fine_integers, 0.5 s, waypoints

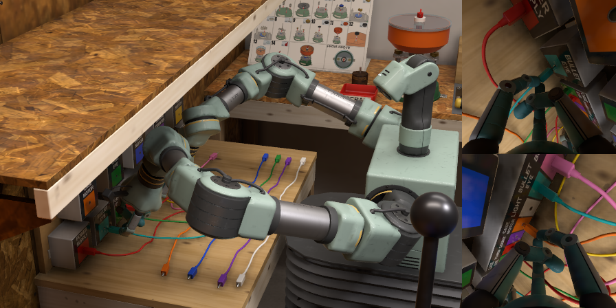R 617 30 35, 54 0 -84, -84 1 -54, 13, tips 0 28 101, 6 1 143, -9 2 144. L 611 209 41, 48 -3 -87, 87 -5 48, 12, tips 0 -28 100, 6 -3 144, -7 -2 144. Base. Camera -33 1433 846, 28 -86 -42, -95 -30 -1
61701,2956,3481,-18873,19076,-5541,1291,0,2821,10059,595,62,14325,-885,241,14419,61133,20855,4066,19822,18808,4831,1208,0,-2802,10017,631,-289,14392,-686,-202,14402,0,0,0

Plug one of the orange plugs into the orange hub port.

62207,3251,3826,-18865,19060,-5549,0,0,2829,10049,-234,-118,13884,-65,115,14045,61622,20926,4362,19817,18802,4835,0,0,-2796,10022,-319,-93,13881,320,-104,13857,12,2,0
